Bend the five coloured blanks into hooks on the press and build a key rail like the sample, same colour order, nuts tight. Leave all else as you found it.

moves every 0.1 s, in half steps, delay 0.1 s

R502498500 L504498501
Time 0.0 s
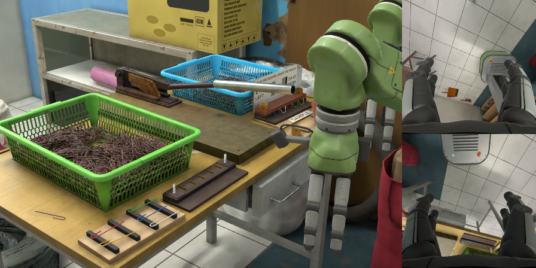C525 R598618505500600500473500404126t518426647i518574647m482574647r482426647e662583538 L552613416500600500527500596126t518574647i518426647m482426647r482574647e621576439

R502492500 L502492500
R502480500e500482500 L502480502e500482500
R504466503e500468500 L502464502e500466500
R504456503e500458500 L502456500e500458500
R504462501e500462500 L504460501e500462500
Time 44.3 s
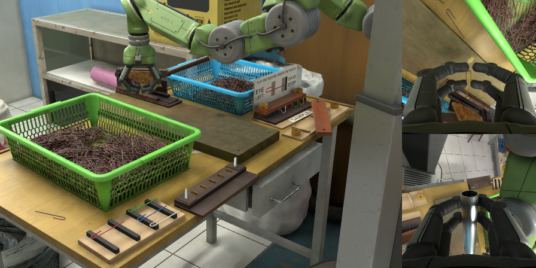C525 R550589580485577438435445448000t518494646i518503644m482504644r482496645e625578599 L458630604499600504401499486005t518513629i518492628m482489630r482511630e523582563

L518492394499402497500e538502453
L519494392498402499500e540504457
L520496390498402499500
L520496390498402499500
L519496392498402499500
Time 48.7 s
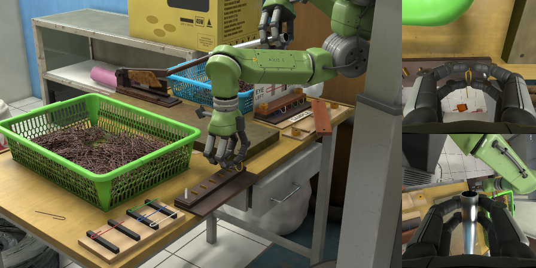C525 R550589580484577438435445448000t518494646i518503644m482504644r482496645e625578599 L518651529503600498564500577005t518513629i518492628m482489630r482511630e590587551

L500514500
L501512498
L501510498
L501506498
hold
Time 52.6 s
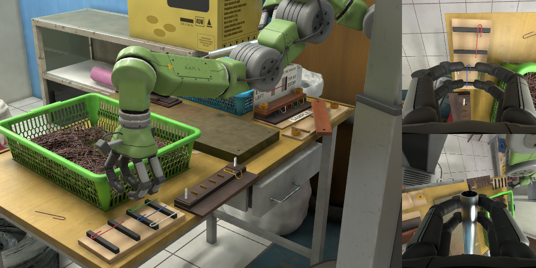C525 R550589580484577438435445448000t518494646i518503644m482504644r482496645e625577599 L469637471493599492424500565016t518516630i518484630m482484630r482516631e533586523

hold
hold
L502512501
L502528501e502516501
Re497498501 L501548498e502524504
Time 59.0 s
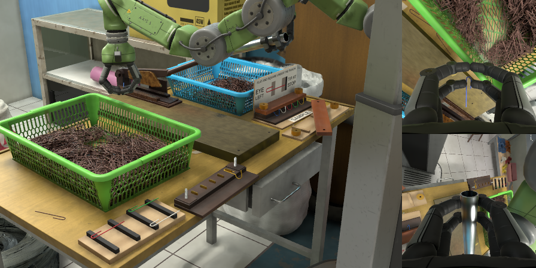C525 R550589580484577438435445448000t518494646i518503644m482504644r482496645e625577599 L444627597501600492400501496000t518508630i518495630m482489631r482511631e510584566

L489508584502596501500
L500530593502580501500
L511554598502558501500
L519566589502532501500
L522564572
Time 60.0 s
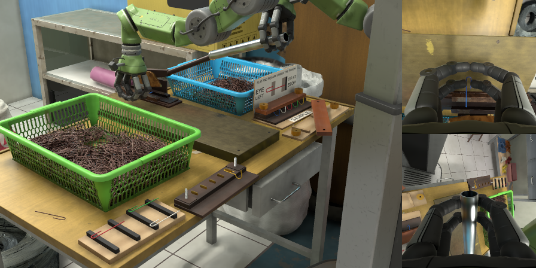C525 R550589580484577438435445448000t518494646i518503644m482504644r482496645e625577599 L446645630496600493422501562000t518508630i518495630m482489631r482511631e508576584

hold
hold
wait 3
L504496498
hold
hold
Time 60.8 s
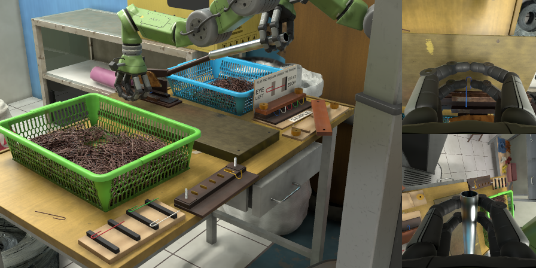C525 R550589580484577438435445448000t518494646i518503644m482504644r482496645e625577599 L446645630496600494422500562000t518508630i518495630m482489631r482511631e508577584

hold
L509500508
L517502518
L524504526
L524504526498500499500
L520502521
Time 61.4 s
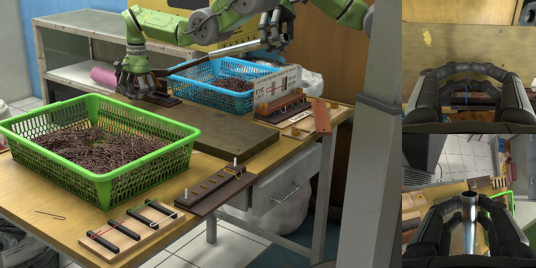C525 R550589580484577438435445448000t518494646i518503644m482504644r482496645e625577599 L450646634496600494422501562000t518508630i518495630m482489631r482511631e509576586

L515502514
L513500510
L511500509
hold
hold
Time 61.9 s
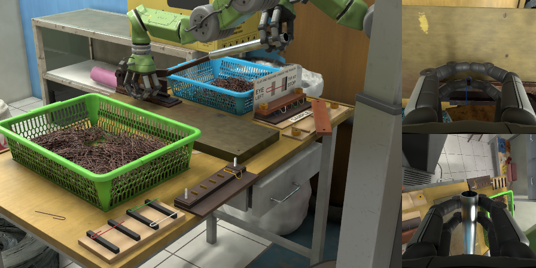C525 R550589580484577438435445448000t518494646i518503644m482504644r482496645e625577599 L453647638496600493422501562000t518508630i518495630m482489631r482511631e510575589

hold
Lt500500499i500501499m500503499r500497499
Lt500504500i500495500m500499499r500501499
Lt500509502i500490501m500494500r500506500
Lt500509501i500488501m500493500r500507500
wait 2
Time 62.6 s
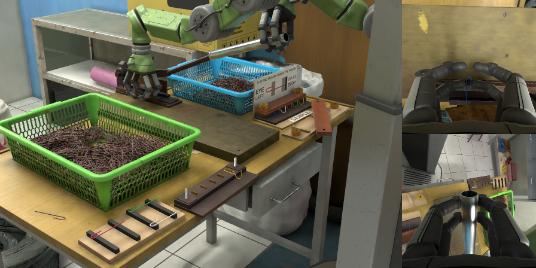C525 R550589580484577438435445448000t518494646i518503644m482504644r482496645e625577599 L453647638496600493422501562013t518516631i518487631m482485630r482515630e510575589

hold
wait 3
R503494499500500500500
hold
hold
hold
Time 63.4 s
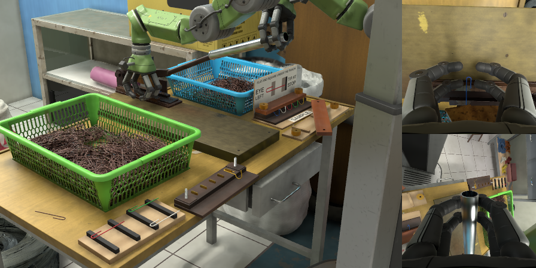C525 R550589580484577438435444448000t518494646i518503644m482504644r482496645e625577599 L453647638496600493422501562020t518518631i518482631m482482631r482518631e510575589

Rt500529481i500465473m500462471r500538471 L494496487
R501502498t500514493i500482490m500481490r500519490 L485492475502498501500t500506500i500494500m500494500r500506500
Rt500499500i500501500m500501500r500499500 L484480457502490501500t500511501i500489500m500489500r500511500
R504500498t500498500i500502500m500502500r500498500 L490464447502480501500
R505510496505500499500t500498499i500503500m500502499r500498499 L516444451503462499500
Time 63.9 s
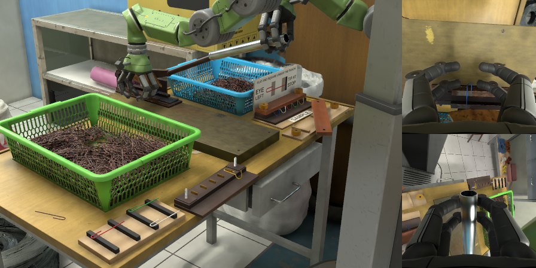C525 R550590580484577438435444448000t518491647i518504645m482506646r482494646e625577599 L450645632496600494419501558035t518526631i518475631m482475631r482525631e510577586

R506524494508498498500t500501499r500500499 L541428459505448499500t500502500
R511540493515496498500 L557418467505440499500t500500499
R516550493520496498500t500502499i500504502m500503501r500501500 L563418470507438497500t500500499
R516556493520496498500t500507496i500496498m500495498r500508496 L565426474504438498500
R514556492520496498500t500513494i500487494m500487494r500516492 L566438477500440496500
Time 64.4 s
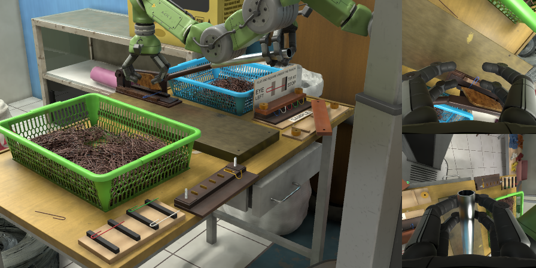C525 R552599578487583446436452440005t519487647i518507645m482508645r482490646e628580597 L461626623498600499401498515042t518529631i518471631m482471631r482529631e517585576

R514558492522496499500t500516493i500482491m500482491r500520489 L575456485497440493500
R513556494522496499500t500516493i500482491m500481490r500522488 L585470491494440491500
R512548496517498499500t500514493i500484491r500520489 L595480494492438490500
R509536496513498498500t500513494i500486493m500484492r500518491 L596482495492438490500
R507526497510498499500t500511495i500489494m500486494r500516492 L599486495489438491500
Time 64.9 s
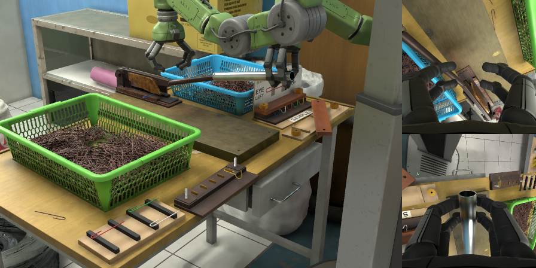C525 R555614577489591460438463431000t519491645i518502643m482505644r482494645e633585594 L481617619504600496408502462042t518529630i518471631m482471631r482529631e529579570

R507522497507498500500t500499502i500508504m500505503r500496502 L599488495489440491500
R504522493504500500500 L600500490490444489500
R501524491t500499501 L599518483492450490500
R498530487i500503501 L589548472494466494500e552496449
R496536484500500500500 L576572464498484496500
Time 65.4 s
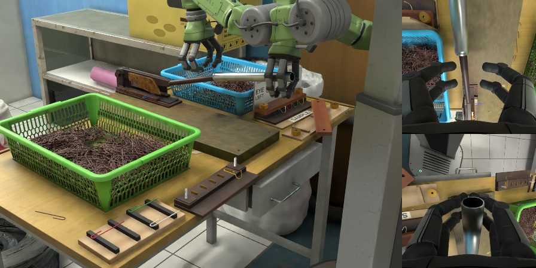C525 R555620576490593465438466429003t519490647i518509647m482509646r482491646e634588594 L506618616513599493436503423042t518529630i518471631m482471631r482529631e542571562

R499534483m500501500 L560578464
R498528487498500499500 L549570466
R500516493 L537552473
L528536482502500501500
L515518490
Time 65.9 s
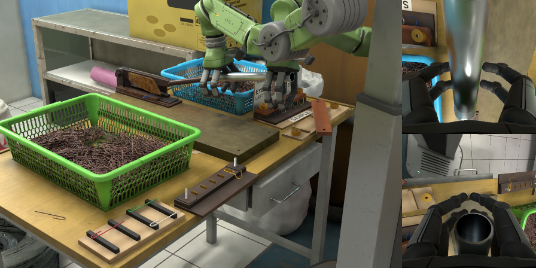C525 R554627573491593464438466429003t519490647i518510647m482510646r482491646e634591594 L518634608514599493439503421042t518529630i518471631m482471631r482529631e552578550

L508506495500500500500
hold
hold
hold
hold
R501508498502500501500 L503508499t500494500i500505500m500505500r500495500
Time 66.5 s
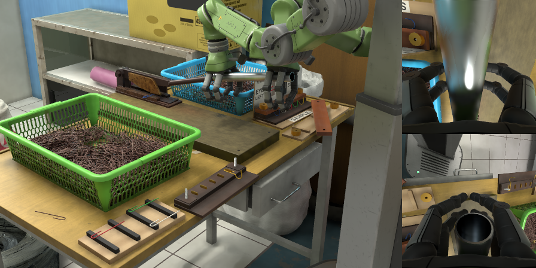C525 R555627573490593464438466430003t519490647i518510647m482510646r482491646e635591594 L520636607514599493439503421042t518529630i518471631m482471631r482529631e554579548

R502518497 L503516499502500501500t500489500i500511500m500511500r500489500
R502524497502500501500 L503522499t500489500i500512500m500512500r500488500
R502530497502500501500 L501522498501500503500t500492500i500512500m500512500r500488500
R501532494502500501500 L501520498501500503500t500495500i500506500m500505500r500495500
R503538495502500501500 L501526498502500501500t500495500i500506500m500505500r500495500
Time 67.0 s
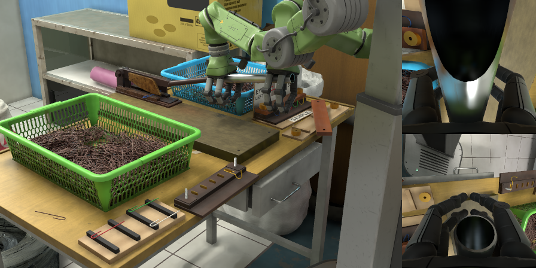C525 R554630573489593465439466429003t519490647i518510647m482510646r482491646e635591594 L520639608513599494439503421016t518517631i518484631m482484631r482516631e554581548

R504542493 L502530497t500505500i500503499m500503499r500497499
R504548493 L503536495499500502500t500502498i500507497m500507497r500493497
R502552492503500499500 L501542494t500497500i500502500m500502500r500498500
R502558492 L504546493
R503560490503502499500 L502550492t500495501
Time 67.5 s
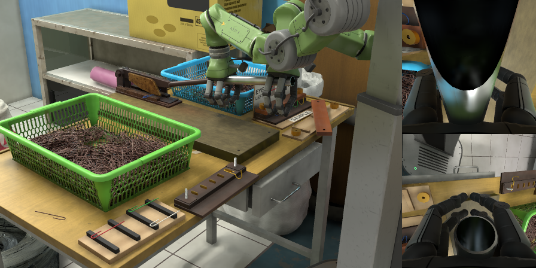C525 R554632573487593465439465428003t519490647i518510647m482510646r482491646e635592594 L520641608511599497438505421008t518514630i518490630m482490630r482510630e555582547

R501558491 L504552493497500501500t500499499i500502499m500502499r500498499
R501556491 L501550494t500499500i500499500m500499500r500501500
R501554491504500500500 L502550492i500499500m500499500r500501500
R501550491 L502548492m500499501r500501501
R501548491 L502548492
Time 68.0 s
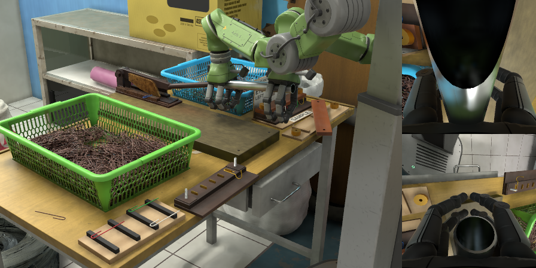C525 R554636572486593466440464428003t519490647i518510647m482510646r482491646e637594594 L520644608510599498438505422006t518511630i518489630m482489630r482511630e555584546

L502544492496498500500
L502544492
hold
hold
R501534494t500505500i500495500m500495500r500505500 L504532493t500505500i500494500m500495500r500506500
R501524494 L504520493493500496500t500511500i500489500m500489500r500511500
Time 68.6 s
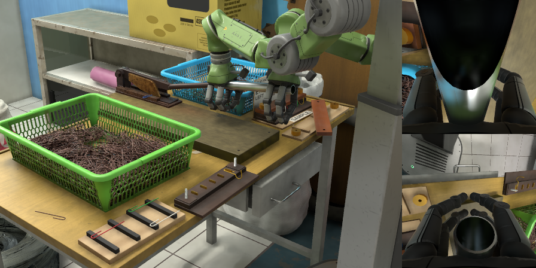C525 R554637572485593466440464428003t519490647i518510647m482510646r482491647e637594593 L520645608510600499439505421006t518511631i518489630m482489631r482511631e555585546

R500516496t500505500i500495500m500495500r500505500 L501508494t500515500i500484500m500484500r500516500
R502506497t500505498i500493497m500494497r500506497 L500496496494500499500t500512501
R501498498t500505498i500492497m500493497r500507497 L498484499
R503490499501500498500 L500474500497500498500t500502500
R503482502t500505498 L502468501t500501500
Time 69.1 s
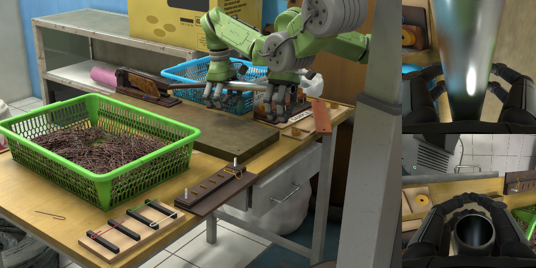C525 R555636572487593466439465428000t519494647i518507647m482506646r482494647e638594593 L519642608511599495439503421039t518528631i518473631m482473631r482527631e555583546

R504478505 L500468500t500500499
R505480508 L495470504498500499500
R505480508t500504498i500493497m500494498 L487468511
R505480508r500506498 L474456519499500497500
R503480507i500494497m500495498 L463440527498500496500
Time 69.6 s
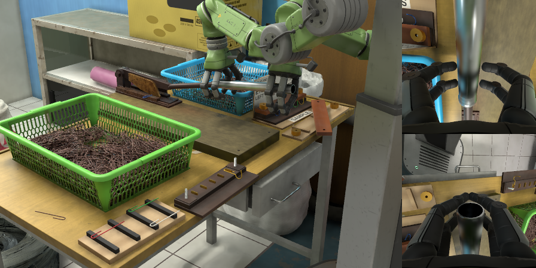C525 R555630574487593467439466428000t519494647i518506647m482506647r482494647e638592594 L517634609513599494439503421040t518528630i518472631m482472631r482528631e553579549

R503480507 L454424533e459468552
R505480508t500504498r500505497 L445418537498504499500
R505474508498500499500 L428432534502518501500
R503466507t500503498 L414454525505534503500
R499452506492502498500r500505498e486478503 L410484513508548507500
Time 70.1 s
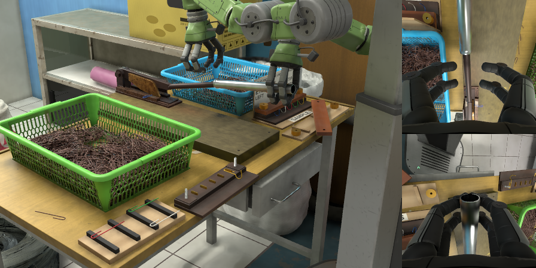C525 R556624576487593466439465429000t519494647i518506647m482506647r482494646e637591594 L502616618514599493432504427040t518528630i518472631m482472631r482528631e542569562

R494438506486502496500i500495498e478470505 L408504505509556508500
R490424505483502497500t500512495i500488494m500488494r500513494e481480505 L409514503511560509500e461510518
R488422504482502499500t500524486i500472481m500471481r500530481e467468508 L407514502511562509500e461500514
R487422506479502499500t500534477i500459466m500458466r500542466 L409514503510562511500e457510516
R485418510477504500500t500535476i500459466m500458465r500543465 L413518505510562511500e457524516
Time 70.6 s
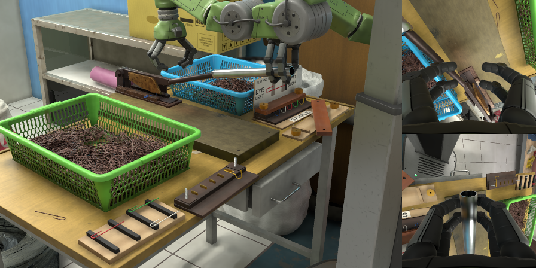C525 R554608578488588455437458435000t519493647i518503645m482505646r482495646e632585595 L478617620506600496405504469040t518528630i518472631m482472631r482528631e530569570

R483420509477506500500 L423526512509560508500
R483424509477506503500m500458466 L432532520509562505500
R487440506480504502500 L445540530507562504500
R491456504486502501500 L452544536506562501500
R495474501493502500500 L458546538506562501500
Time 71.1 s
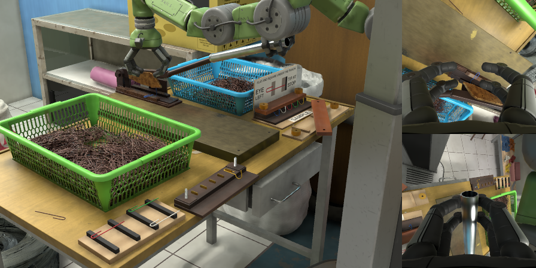C525 R551591580485578439435446446000t519494646i518503645m482504645r482496645e626579598 L460624626502600501403502523040t518528630i518472631m482472631r482528631e518573575

L461548537505560503500
L469554535503550502500
L479558531503536502500
R499494497 L491552523503520502500
L499542513
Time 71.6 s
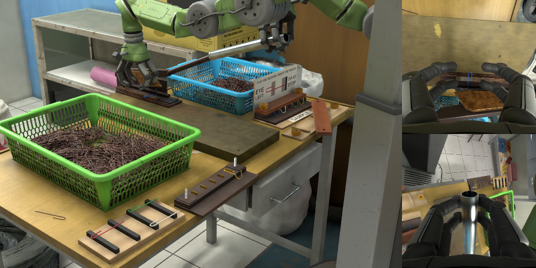C525 R550589580485577438435445448000t519494646i518503645m482504645r482496645e625578599 L451637635503600502421502561040t518528630i518472631m482472631r482528631e508571583

L503524507
hold
hold
hold
hold
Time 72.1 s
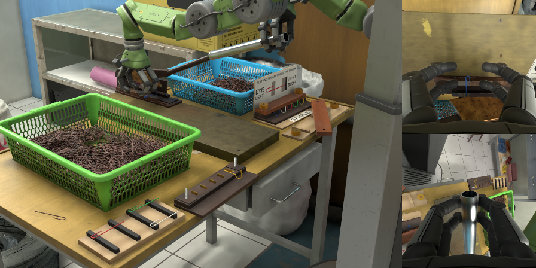C525 R550589580485577438435445448000t519494646i518502645m482504645r482496645e625578599 L451642636503600503422500562040t518528630i518472631m482472631r482528631e508571585

L509504505500498500500t500497500i500503500m500503500r500497500
L514510511500494500500t500491500i500508500m500509500r500491500
L518516516499492502500t500498500i500501500m500502499r500498499
L518516516499492502500t500498499i500504498m500504498r500496498
L518516513502494501500t500499500i500504500m500504500r500496500
L514514511502496501500
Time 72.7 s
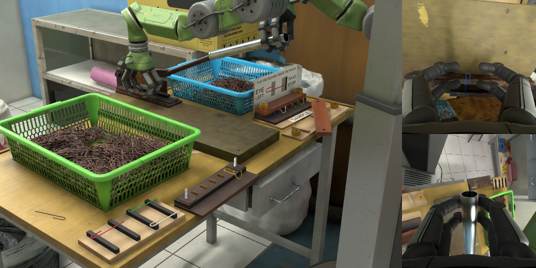C525 R550589580485577438435445448000t519494646i518502645m482504645r482496645e625578599 L454645640502600502419500558031t518524630i518476630m482477630r482523630e509572586

L512514507t500497501i500504501m500504501r500496501
L507512504t500496500i500504500m500503500r500496500
L504508500t500496500i500503500
Lt500500499i500501500r500499500
Lt500499499i500504499m500505499r500496499
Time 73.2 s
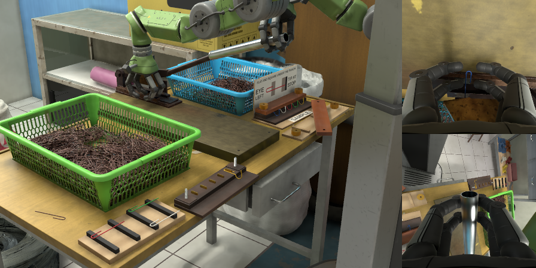C525 R550589580485577438435445448000t519494646i518502645m482504645r482496645e625578599 L456648642501600503418499557020t518518631i518483630m482483630r482517630e510572587

Lt500498499i500506498m500506498r500494498
Li500504498m500504499r500496499
Lt500497499i500504498m500504499r500496499
Lm500503500r500497500
Lt500498500i500503500m500503500r500497500
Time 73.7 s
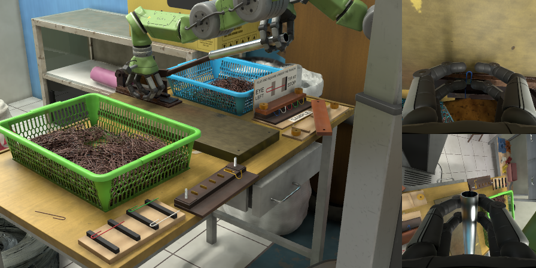C525 R550589580485577438435445448000t519494646i518502645m482504645r482496645e625578599 L456648642502600503418500557012t518516629i518488628m482488628r482512628e510573587

Lt500498500i500503500m500503500r500497500
Lt500498500m500504499r500496499
Lt500498500m500504499
Li500501500
hold
hold
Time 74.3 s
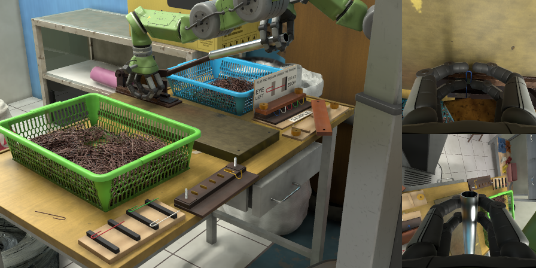C525 R550589580485577438435445448000t519494646i518502645m482504645r482496645e625578599 L456648642502600503418499557004t518512629i518492628m482489629r482511629e510573587

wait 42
L509494494
L516488489
L526484481
L531486472
L519492465
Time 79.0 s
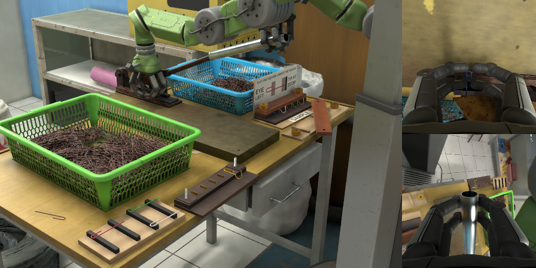C525 R550589580485577438435445448000t519494646i518502645m482504645r482496645e625578599 L459646639501600503418499557004t518512629i518492628m482489630r482511629e513576585

L500494458498498499500
L482490440498492499500
L477480423500480500500
L484458415500452500500
L494440417500424500500
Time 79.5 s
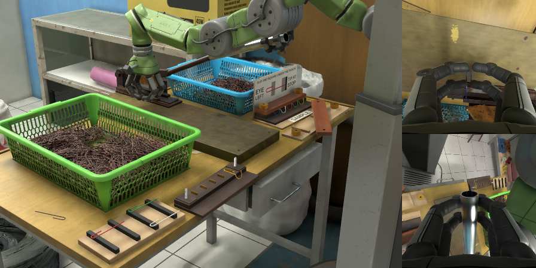C525 R550589580485577438435445448000t519494646i518502645m482504645r482496645e625578599 L457643625501600503412499548004t518512629i518492628m482489630r482511629e517581576

L503434418498408499500
L506440417499402497500
L509458412499400497500
L513474405498400499500
L516486400498402499500e536506452
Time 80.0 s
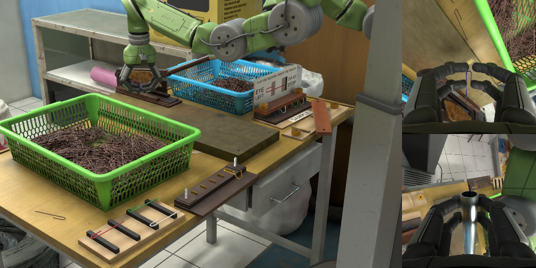C525 R550589580485577438435445448000t519494646i518502645m482504645r482496645e625578599 L458629603499600504405500468004t518512629i518492628m482489630r482511629e523581563

L516490397498402499500
L517496395498402499500
L518496396499402497500
L518496396499402497500
L518496396498402499500
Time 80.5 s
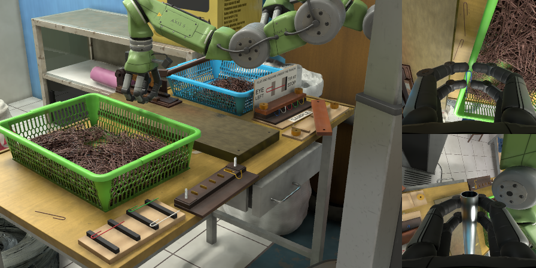C525 R550589580485577438435445448000t519494646i518502645m482504645r482496645e625578599 L462627577497600502463500407004t518512629i518492628m482489630r482511629e534581551

L518496396498402499500
L518496396498402499500
L523496397498402499500
L530496401498404499500
L538496406498404499500e537496485
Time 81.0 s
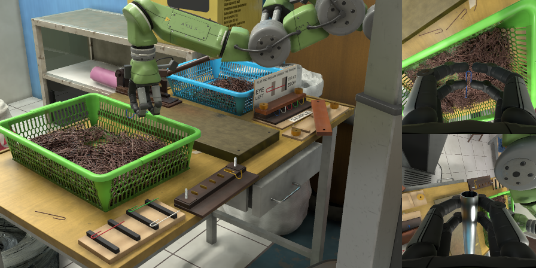C525 R550589580485577438435445448000t519494646i518502645m482504645r482496645e625578599 L467626550498600499548500412004t518512629i518492628m482489630r482511629e543578544

L549498408498402499500e539506489
L555500409498402499500e542508493
L557502410498404499500e540506496
L559504414500404500500e538500502
L561508418498404499500e535506505
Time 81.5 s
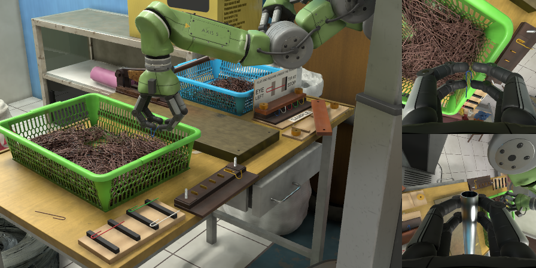C525 R550589580485577438435445448000t519494646i518502645m482504645r482496645e625578599 L480626527500600498598500480004t518512629i518492628m482489630r482511629e553578541

L565512420498402499500e533506508
L567516421498402499500e528502512
Re497494501 L568516419500402500500e521506512
L564520424498408499500
L550540441498430499500
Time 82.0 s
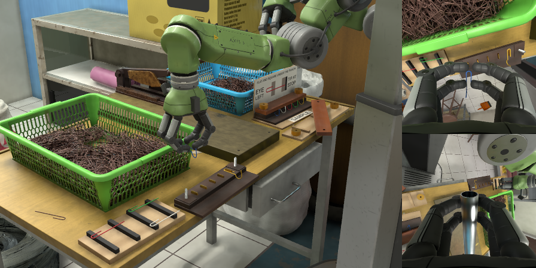C525 R550589580485577438435445448000t519494646i518502645m482504645r482496645e625577599 L496630506501600499578500563004t518512629i518492628m482489630r482511629e561579544

L533560461498454499500
L516560482498478499500
L504544493
L501524498
hold
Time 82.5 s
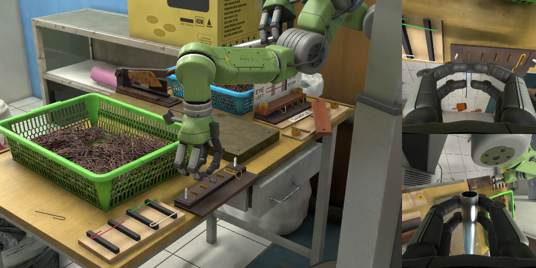C525 R550589580485577438435445448000t519494646i518502645m482504645r482496645e625577599 L502642499503600499556499583004t518512629i518492628m482489630r482511629e562583546

hold
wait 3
L500502500
hold
hold
hold
